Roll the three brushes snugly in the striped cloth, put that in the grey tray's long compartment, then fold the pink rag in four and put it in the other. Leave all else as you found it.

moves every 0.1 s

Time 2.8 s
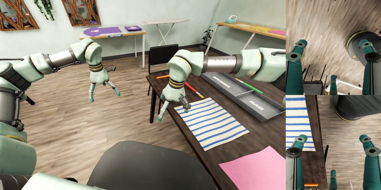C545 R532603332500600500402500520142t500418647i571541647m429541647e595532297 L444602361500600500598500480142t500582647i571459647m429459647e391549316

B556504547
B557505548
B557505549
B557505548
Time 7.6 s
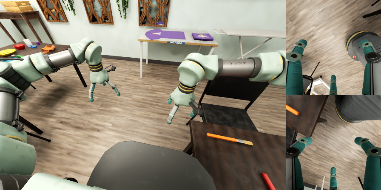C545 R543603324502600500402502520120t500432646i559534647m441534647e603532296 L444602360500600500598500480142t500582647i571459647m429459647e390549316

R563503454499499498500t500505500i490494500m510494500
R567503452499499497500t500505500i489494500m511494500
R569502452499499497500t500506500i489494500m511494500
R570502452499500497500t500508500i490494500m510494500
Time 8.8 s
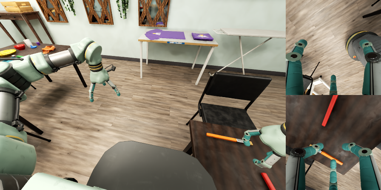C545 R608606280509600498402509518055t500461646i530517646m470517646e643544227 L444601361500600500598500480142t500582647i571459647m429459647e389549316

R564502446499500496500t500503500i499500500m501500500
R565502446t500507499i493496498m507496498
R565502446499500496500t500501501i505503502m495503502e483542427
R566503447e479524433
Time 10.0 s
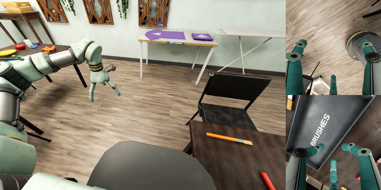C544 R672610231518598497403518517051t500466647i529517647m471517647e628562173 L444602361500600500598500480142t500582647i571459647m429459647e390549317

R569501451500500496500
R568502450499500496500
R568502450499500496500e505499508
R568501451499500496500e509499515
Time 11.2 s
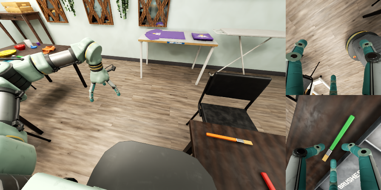C544 R722618195524597496404525516051t500466647i529517647m471517647e638560191 L444601361500600500598500480142t500582647i571459647m429459647e389549317

hold
hold
hold
hold
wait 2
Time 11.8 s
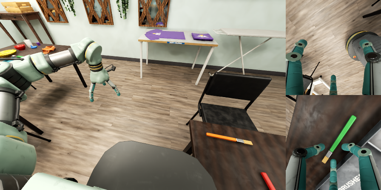C544 R723620195525597496405526516051t500466647i529517647m471517647e638561191 L444601361500600500598500480142t500582647i571459647m429459647e389549317

R498497500
hold
hold
R498497499
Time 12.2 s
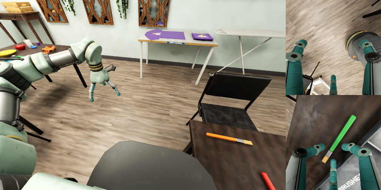C544 R723619195526597496405526516051t500466647i529517647m471517647e638561191 L444601361500600500598500480142t500582647i571459647m429459647e389549317

hold
hold
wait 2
R499500498
R499502496
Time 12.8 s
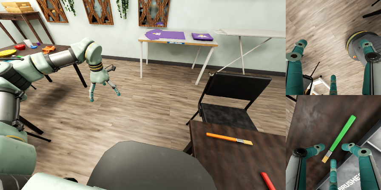C544 R723619195525597496405526516051t500466647i529517647m471517647e638561191 L444601361500600500598500480142t500582647i571459647m429459647e389549317

R499504495
R498505495
R498505495
R498505495500501500500
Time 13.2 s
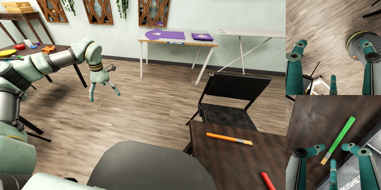C544 R722621194525597496405526516051t500466647i529517647m471517647e637561190 L444601361500600500598500480142t500582647i571459647m429459647e389549317

R499504495
R499504495
R499504495
R499505495
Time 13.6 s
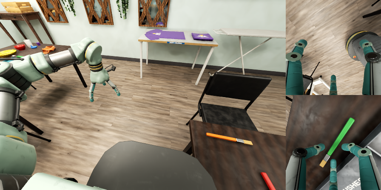C544 R723623193525597496405526516051t500466647i529517647m471517647e637562191 L444601361500600500598500480142t500582647i571459647m429459647e389549317

R499505495
R499505497
R499505498
R498506499
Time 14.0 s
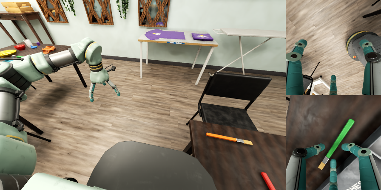C544 R723625192525597496405526516051t500466647i529517647m471517647e637563191 L444601361500600500598500480142t500582647i571459647m429459647e389549317

R498506499
R498506499
R499505499
R499505499
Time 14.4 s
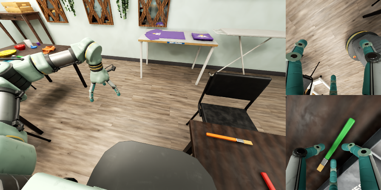C544 R722628191525597496405526516051t500466647i529517647m471517647e637564191 L444601361500600500598500480142t500582647i571459647m429459647e389549317

R499505499
R499506500
R499506500
R499506499
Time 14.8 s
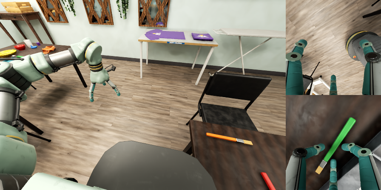C544 R722630191525597496405526516051t500466647i529517647m471517647e638565192 L444601361500600500598500480142t500582647i571459647m429459647e389549317

R499505499
R499498499
Rm499501500
Rm499502500
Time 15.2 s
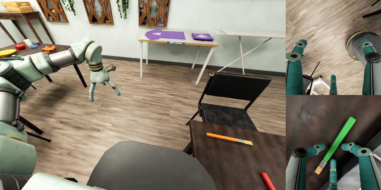C544 R723630191525597496405526516051t500466647i529516647m471516646e638565193 L444601361500600500598500480142t500582647i571459647m429459647e390549317

Ri501502500
hold
hold
R498499499t500502500i498499500m502499500
Rt500509497i488493496m511493496
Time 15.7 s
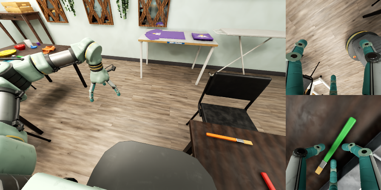C544 R722630191525597496405526516050t500467646i528517646m472517646e638565192 L444601361500600500598500480142t500582647i571459647m429459647e389549317

Rt500520493i475485489m524486489
Rt500530486i465479478m535480478
Rt500524489i473484482m527484483
Rt500486507i516510510m484509510
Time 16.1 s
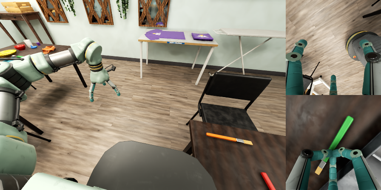C544 R722631191525597496405526516000t500490638i506501636m495502635e638565192 L444601361500600500598500480142t500582647i571459647m429459647e389549317

Rt500483509i518512511
Rm484511509
R499501499i510506504m489507505
Rt500499500m496502501
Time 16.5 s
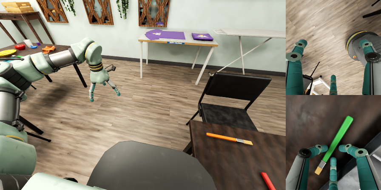C544 R722631191525597496405526516035t500474647i523512646m478513646e638565192 L444601361500600500598500480142t500582647i571459647m429459647e389549317

Ri501501501
Rt500499500m499500501
Rt500502500i498499500m502499500
Rt500510497i488494495m512493495
Rt500519492i478488488m522488488
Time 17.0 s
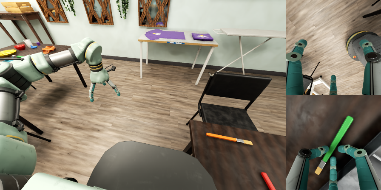C544 R722631191525597496405526516021t500480645i516509644m484509644e638565192 L444601361500600500598500480142t500582647i571459647m429459647e389549317

Rt500520491i477487487m523487487
Rt500511496i488493494m512493494
R498499499t500510496
R498500499t500511495i493494496m507494496
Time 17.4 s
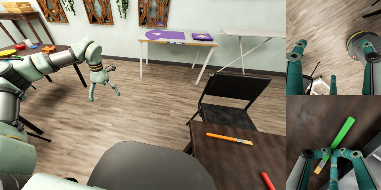C544 R722631191526597496405526516005t500485644i506505640m494505640e638565192 L444601361500600500598500480142t500582647i571459647m429459647e390549317

Rt500512494i492493495m508493495
R499501499t500511495i494494496m507494496
Rt500509495i495495497m505495497
Rt500515492i489492492m511492492
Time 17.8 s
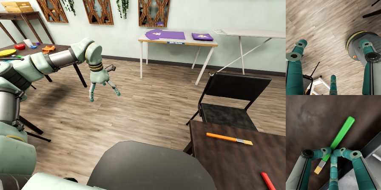C544 R723631191526597496405526516004t500485644i506505640m494505640e638565192 L444601361500600500598500480142t500582647i571459647m429459647e390549317

R499501499t500515491i488491491m512491491
Rt500516490i488491490
Rt500517490i487490490m513491490
Ri486490489m514490489
Rt500518489i485490488m515490488
Rt500519488i484489487m516489487
hold
Rt500520488i483488486m517488486
R499497499t500521487i482488485m518488485
R499490499t500522486i482487484m519487484
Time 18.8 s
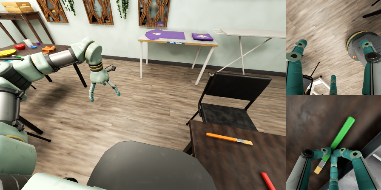C544 R723631191526597496405526516004t500485644i505505640m494505640e638565192 L444601361500600500598500480142t500582647i571459647m429459647e390549317

R499482499i481487483m519487483
R498474500t500523485i480486482m520486482
R498472500
R498475499t500524484i479486481m521486481
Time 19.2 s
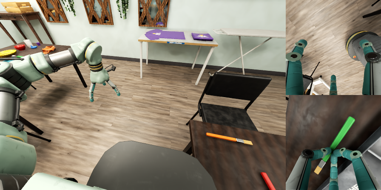C544 R722625191525597496405526516004t500485644i505505640m494505640e637562190 L444601361500600500598500480142t500582647i571459647m429459647e389549317

R499482499t500525483i478485479m522485479
R499489500
hold
hold
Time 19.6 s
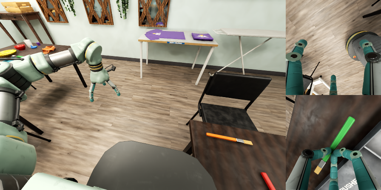C544 R722620192525597496405526516004t500485644i505505640m494505640e637560190 L444601361500600500598500480142t500582647i571459647m429459647e389549317

hold
hold
hold
R499498498
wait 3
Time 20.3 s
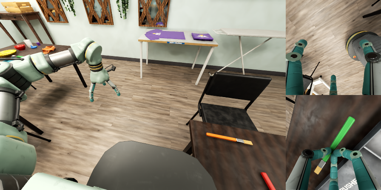C544 R722620191525597496405526516004t500485644i505505640m494505640e637560189 L444601361500600500598500480142t500582647i571459647m429459647e389549317

R498488500
R497477501
R493464506500499500500
R486457513500497500500e494487483
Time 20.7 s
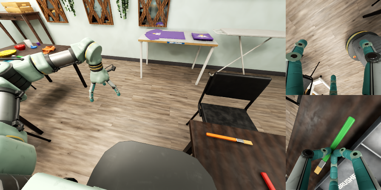C544 R721614192525597496405526516004t500485644i505505640m494505640e637558188 L444601361500600500598500480142t500582647i571459647m429459647e389549317

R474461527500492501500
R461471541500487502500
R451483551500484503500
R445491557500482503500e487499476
